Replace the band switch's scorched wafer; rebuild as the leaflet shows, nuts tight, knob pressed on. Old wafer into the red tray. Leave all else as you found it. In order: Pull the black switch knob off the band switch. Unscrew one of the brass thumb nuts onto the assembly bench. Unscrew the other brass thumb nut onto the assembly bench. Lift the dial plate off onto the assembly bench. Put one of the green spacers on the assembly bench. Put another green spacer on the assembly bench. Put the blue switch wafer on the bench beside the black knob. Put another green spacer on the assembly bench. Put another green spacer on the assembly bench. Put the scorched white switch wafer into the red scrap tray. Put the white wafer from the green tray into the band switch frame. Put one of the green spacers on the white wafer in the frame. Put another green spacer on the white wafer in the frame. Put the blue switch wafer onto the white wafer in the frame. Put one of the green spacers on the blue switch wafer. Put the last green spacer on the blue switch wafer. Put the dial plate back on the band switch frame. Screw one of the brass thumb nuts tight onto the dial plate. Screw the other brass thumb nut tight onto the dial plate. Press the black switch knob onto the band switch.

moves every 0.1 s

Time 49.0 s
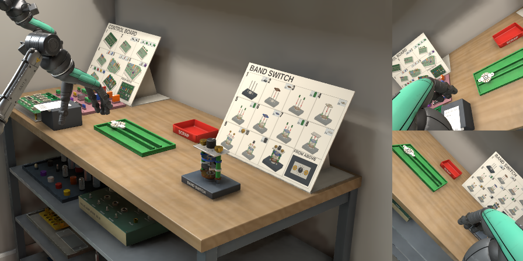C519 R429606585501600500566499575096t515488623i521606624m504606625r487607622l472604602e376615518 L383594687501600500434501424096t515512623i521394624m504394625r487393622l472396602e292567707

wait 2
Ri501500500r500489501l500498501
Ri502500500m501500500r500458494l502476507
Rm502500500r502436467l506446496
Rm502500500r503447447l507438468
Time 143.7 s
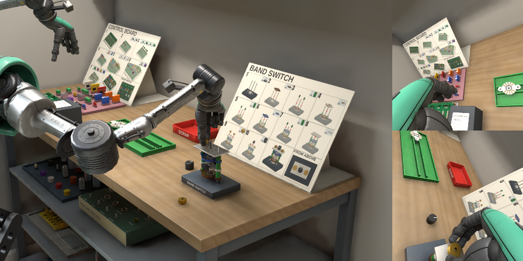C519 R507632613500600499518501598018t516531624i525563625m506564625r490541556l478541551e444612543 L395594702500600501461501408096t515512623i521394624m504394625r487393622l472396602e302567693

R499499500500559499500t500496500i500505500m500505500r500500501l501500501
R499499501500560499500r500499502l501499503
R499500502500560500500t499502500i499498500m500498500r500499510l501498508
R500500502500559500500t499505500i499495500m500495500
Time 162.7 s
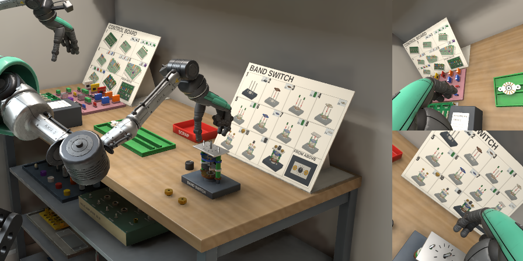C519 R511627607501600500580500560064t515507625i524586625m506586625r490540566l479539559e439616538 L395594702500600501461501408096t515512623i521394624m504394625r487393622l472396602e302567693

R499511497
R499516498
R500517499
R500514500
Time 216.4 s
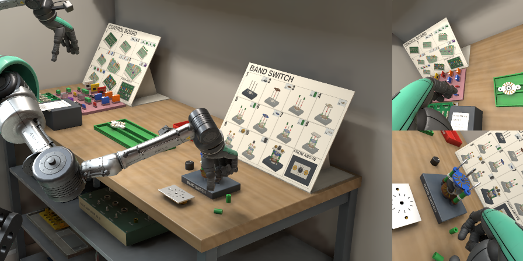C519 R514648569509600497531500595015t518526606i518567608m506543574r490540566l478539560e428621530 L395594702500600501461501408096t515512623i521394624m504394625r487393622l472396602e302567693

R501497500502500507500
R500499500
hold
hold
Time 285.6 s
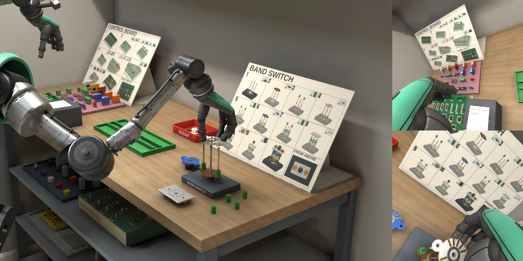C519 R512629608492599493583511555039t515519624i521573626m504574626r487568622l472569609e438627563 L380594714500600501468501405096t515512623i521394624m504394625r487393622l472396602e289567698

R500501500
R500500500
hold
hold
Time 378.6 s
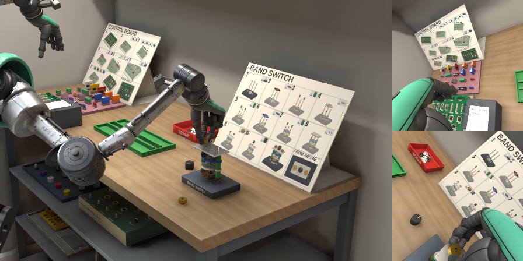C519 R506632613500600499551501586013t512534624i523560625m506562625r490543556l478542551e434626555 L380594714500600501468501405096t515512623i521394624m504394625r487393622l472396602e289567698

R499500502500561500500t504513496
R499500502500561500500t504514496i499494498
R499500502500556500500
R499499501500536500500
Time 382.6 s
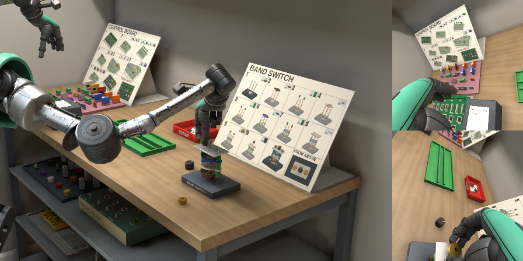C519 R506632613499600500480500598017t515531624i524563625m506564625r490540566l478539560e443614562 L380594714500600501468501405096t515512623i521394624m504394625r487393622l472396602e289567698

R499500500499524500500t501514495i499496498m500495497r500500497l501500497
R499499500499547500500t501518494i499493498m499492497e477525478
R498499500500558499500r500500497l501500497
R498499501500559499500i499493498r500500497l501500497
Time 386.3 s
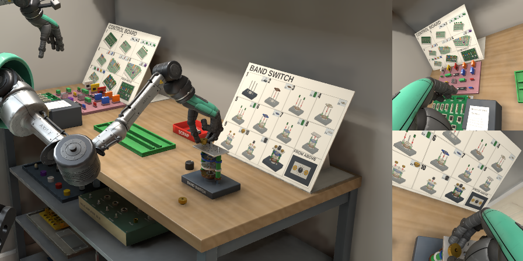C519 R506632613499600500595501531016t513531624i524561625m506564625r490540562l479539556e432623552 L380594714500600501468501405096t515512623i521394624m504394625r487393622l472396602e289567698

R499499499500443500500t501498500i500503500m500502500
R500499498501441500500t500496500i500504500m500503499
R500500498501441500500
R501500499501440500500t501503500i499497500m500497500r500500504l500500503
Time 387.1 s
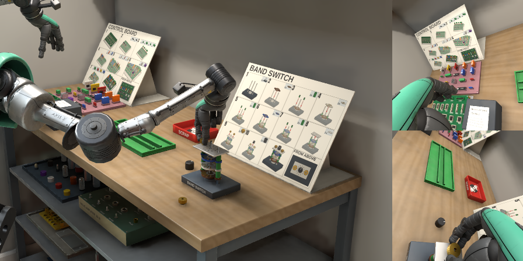C519 R507632613499600500479500598017t516531624i524562626m506563625r490540565l478539559e443613562 L380594714500600501468501405096t515512623i521394624m504394625r487393622l472396602e289567698

R499500500499524500500t500510497i499494498m500496499r500500499l501500499e488514487
R499500500499547500500t500513496i499494498m500496498r500500497l501500497
R499499500500558499500t501510498i499496499m500498499e472525474
R499499501500559499500t502510498i499495499m500497499r500500497l501500497
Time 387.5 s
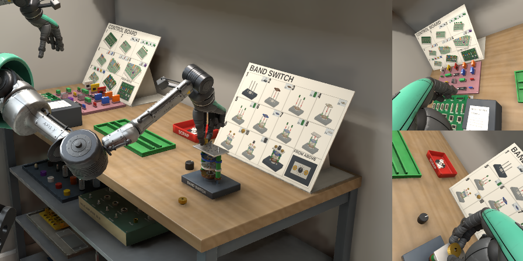C519 R506632613499600499533501594014t514532624i524561625m506562624r490540563l479539557e436621555 L380594714500600501468501405096t515512623i521394624m504394625r487393622l472396602e289567698

R499499501500559499500t502512497i499494498m500496498r500500497
R499499502500560500500t503513496i499492498m500494498l500500498
R500499502500560500500t503515495i498491497m500493497r500500497l500500498
R500499502500555500500t502512496i499493498m500494498
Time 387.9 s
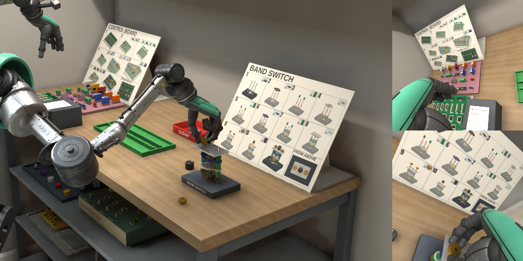C519 R506632613499600500596501527013t514533624i524560625m506562625r491540559l479540554e431623551 L380594714500600501468501405096t515512623i521394624m504394625r487393622l472396602e289567698

R500499501500534499500t501504499i499498499m500498499r500501500l501500500
R500499501499507500500t500499500i500501500m500501500r500500502l500500501e503495500
R500500500499476501500t501499500i500502500m500502500
R499500500500453501500t501498500i500503500m500502500l500500501
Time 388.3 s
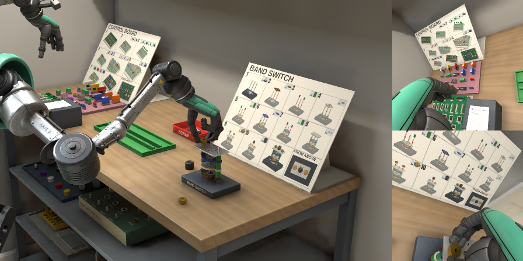C519 R506632613499600499595501531017t514531624i524562625m506564625r491540561l479540555e432622551 L380594714500600501468501405096t515512623i521394624m504394625r487393622l472396602e289568698

R499500499501443501500t500498500i500503500m500503500
R500499499501441500500t500497500i500504500m500503500
R501499498501441500500t500497500i500504500r500500501l500500501
R501500499501440500500t501503500i500497500m500497500r499500505l500500505e521481515
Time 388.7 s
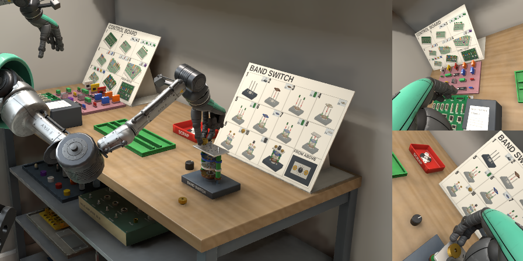C519 R506632613499600499540501592024t514528624i524566625m506567625r491540562l479539555e434623553 L380594714500600501468501405096t515512623i521394624m504394625r487393622l472396602e289567698

R501500499501440500500t501505500
R501500499501445500500m500495500
R500499500501466500500t501500500i499500500m500501500l500500501
R500499500500493500500t500505498i499498499m500499499r500500499l500500499
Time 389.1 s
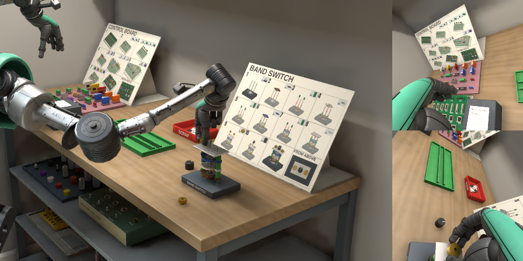C519 R506632613499600500479500598018t516530624i524563625m506564625r490540566l479539560e443613561 L380594714500600501468501405096t515512623i521394624m504394625r487393622l472396602e289567698

R499500500499524500500t501512496i499494498m500496498r500500497l500500497
R499500500499547499500t501518494i499492497m499492497l501500497e476524476
R498499501499557499500r500500497
R498499501500559499500t503516495i499492498r500500497l501501498
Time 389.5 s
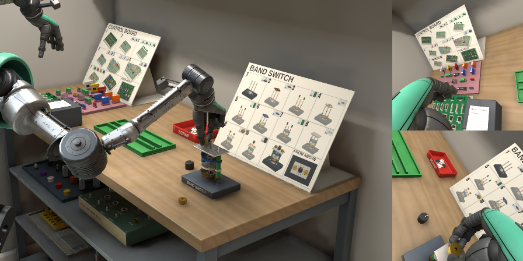C519 R506632613499600499543501590014t514533623i524562625m506562624r490540563l479539557e435620554 L380594714500600501468501405096t515512623i521394624m504394625r487393622l472396602e289567698

R499499502500560500500m500494498l501501498
R500499502500560500500r500500497l500500498
R500499502500559499500t504516495i498491497r500501497l500500498
R500499502499555499500t503512496i499494498m500495498r500500498e509489503
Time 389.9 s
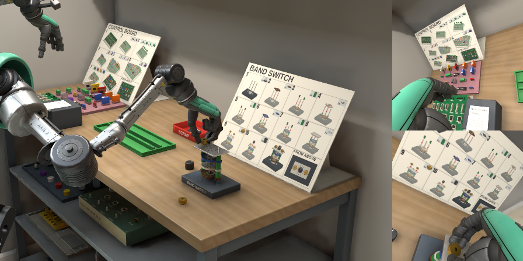C519 R506632613500600500596500528013t514533624i524561625m506562624r490540559l479540554e431623550 L380594714500600501468501405096t515512623i521394624m504394625r487393622l472396602e289567698

R500499502499534500500t501504499i499498499m500498499r500500501l501500500
R500499501499507500500t500499500i500501500m500501500l501500501
R500499501500476500500t500499500i500502500m500501500
R499499500500454501500t500499500i500502500m500502500l500500501
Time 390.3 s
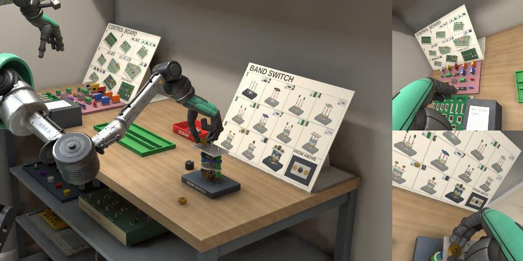C519 R506632613500600500598500522017t514531624i524562625m506563625r490540560l479540555e432622550 L380594714500600501468501405096t515512623i521394624m504394625r487393622l472396602e289567698

R499500499500443501500t500498500i500503500m500502500
R500500499501441500500m500502500e505497504
R501500498501441500500
R501500498501440500500t501502501i500498501m501499501r500500505l500499504
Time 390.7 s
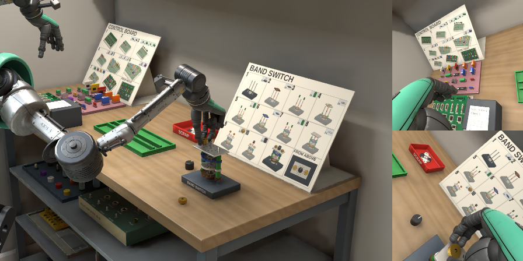C519 R506632613499600499540501592021t514529624i524565625m506566625r490540561l479540555e433621552 L380594714500600501468501405096t515512623i521394624m504394625r487393622l472396602e289567698

R501500499501440500500t501499500i500496500m501496500
R501499500501444500500t501499500
R500499500500466500500t501503499i500499499m500500499
R500499499500493500500t501510498i499497499m499498499r500501499l501500499
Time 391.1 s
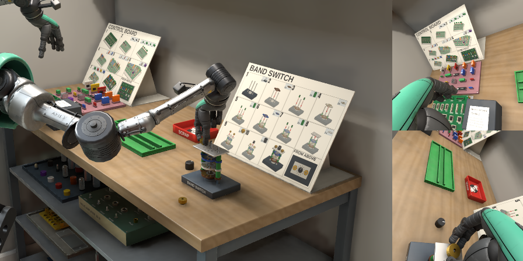C519 R506632613499600500479500598018t515530624i524562625m507563625r490540566l478539559e443612561 L380594714500600501468501405096t515512623i521394624m504394625r487393622l472396602e289567698

R499500499500524499500t502517496i499494498m499495498r500500497l501500497e487512484
R499499500499547499500t502519494i499492497m500493497
R498499500499558500500r500500497
R499499501500560500500t503516495i498491498m500494498r500500497l501501498
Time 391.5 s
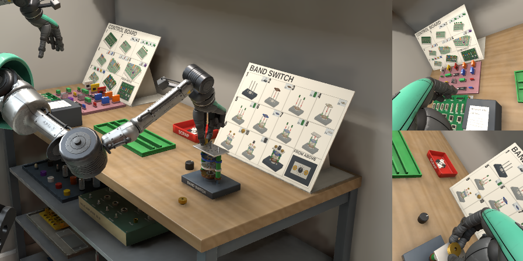C519 R506633612499600499543501590013t514533623i524561625m506562624r490540562l479539556e435619553 L380594714500600501468501405096t515512623i521394624m504394625r487393622l472396602e289567698

R499499502500560499500i498491498l501501498
R499499502500559499500r500500497l500501498
R499499502500559499500
R500500502499556499500t504516495m500493497r500501497l500500498
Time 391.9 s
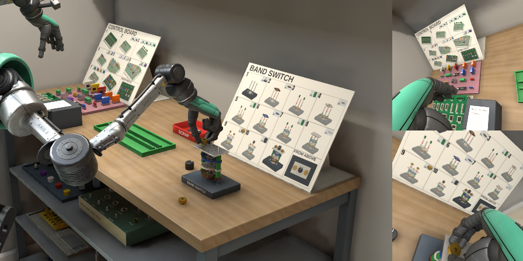C519 R506632613499600500593501537013t514533624i524561625m506562624r490540559l479540554e431622549 L380594714500600501468501405096t515512623i521394624m504394625r487393622l472396602e289567698

R500499502499537499500e510489505
Ri498491497l500501498
hold
Rt505516495r499501499
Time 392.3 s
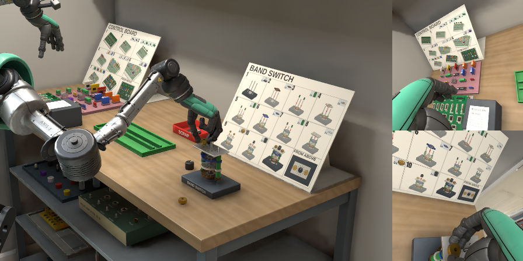C519 R506632613500600500600500506013t514533624i524561625m506561624r491541557l478541552e433619550 L380594714500600501468501405096t515512623i521394624m504394625r487393622l472396602e289567698

Rt504512496i499493498m500495498
R500499501500498500500t501504499i500498499m500498499r500501500
R499499501500493500500t499500500i500501500m500501500r501499501
R499500501500473501500t500499500m500502500
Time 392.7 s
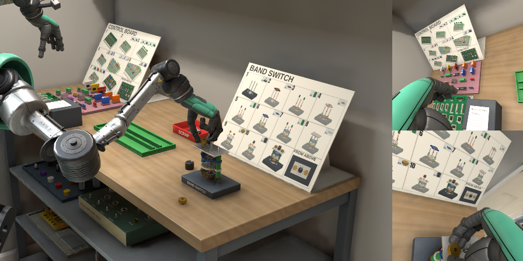C519 R506632613500600500599500514015t514532624i524562625m506563625r491541557l478541552e433620550 L380594714500600501468501405096t515512623i521394624m504394625r487393622l472396602e289567698

R499500500500453501500t500498500i500502500m500502500
R500500499500443500500t500497500i500503500m500502500
R500499499501441500500t500496500i500504500m500503500
R500499499501440500500t500497500e513491510
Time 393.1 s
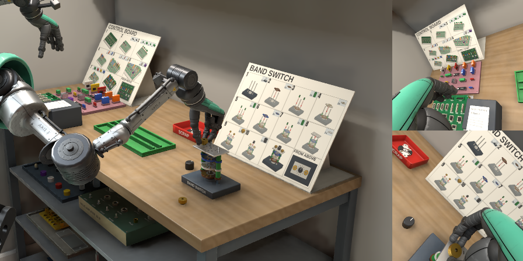C519 R506632613499600499559501581022t513528624i524565625m506566625r491541558l478541552e432622551 L380594714500600501468501405096t515512623i521394624m504394625r487393622l472396602e289567698

R501500499501440500500t502503500i500497500m500498500r499500508l500498508
R501500498501440500500t502505500i500495500
R501500499501445500500m500496500r499500507
R500499500501466500500m500496500
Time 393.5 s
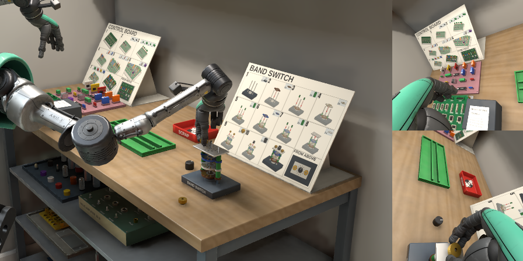C519 R506632613499600500489500599017t516531624i524562626m506564625r490540565l478539559e441614559 L380594714500600501468501405096t515512623i521394624m504394625r487393622l472396602e289567698

R500499500500493500500t500505499i499497499m500499500l501500500
R499500500499524499500t500513496i499494498m500496498r500500497l501500497e487511484
R499500500499547499500m500497498
R499499500500558499500t500514496i499494498m500496498
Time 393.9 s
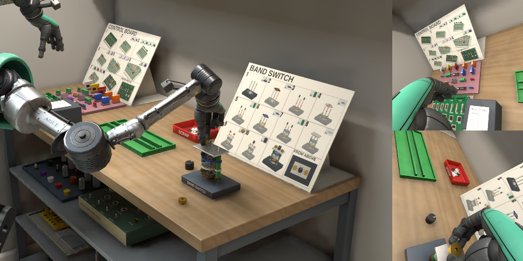C519 R506633613500600499513501599014t515533624i524561625m506563625r490540564l479539557e438617555 L380594714500600501468501405096t515512623i521394624m504394625r487393622l472396602e289567698

R499499501500559500500t501514496i499494498m500493498r500500497l501500497
R500499502500559500500t502515495i498493498m500492497
R500499502500559500500t503516495i498492498m500491497r500500497
R500499501500560499500r500501497l500500498
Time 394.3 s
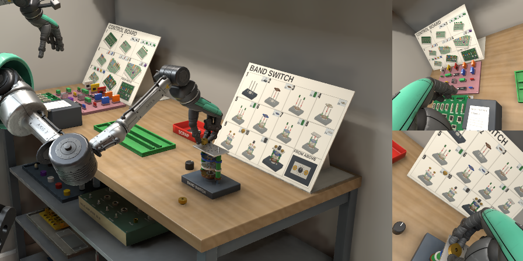C519 R506632613499600500588501547013t514533624i524560625m507563625r490540560l479539555e430622549 L380594714500600501468501405096t515512623i521394624m504394625r487393622l472396602e289567698

R500499501500556499500t502513496i499494498m499493497r500500498
R500499500500534500500t501504499i500498499m500498499r500500501l501500500e509489504
R500499500500507500500t500499500i500500499m500501500l500500501
R500499499500476501500t500498500i500502500
